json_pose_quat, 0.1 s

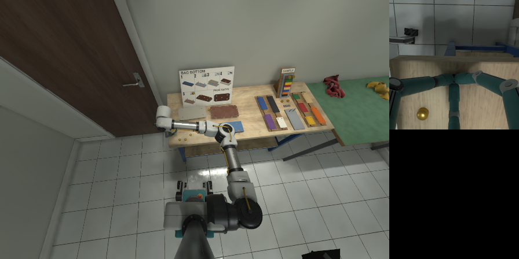R 532 182 857, 0 1 -100, 93 -37 -1, 2, tips 0 -7 200, 6 4 200, -7 4 200. Base. Camera 126 -2 1781, 44 0 -90, 1 -100 0
{"arm": {"position": [0.532, 0.182, 0.857], "rotation": [0.004, -0.827, -0.562, -0.001], "gripper": 0.002, "thumb": [0.000, -0.007, 0.200], "index": [0.006, 0.004, 0.200], "middle": [-0.007, 0.004, 0.200]}, "base": [0.000, 0.000, 0.000]}

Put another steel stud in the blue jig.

{"arm": {"position": [0.532, 0.181, 0.859], "gripper": 0.000, "thumb": [0.000, -0.005, 0.198], "index": [0.000, 0.000, 0.198], "middle": [-0.001, 0.000, 0.197]}}
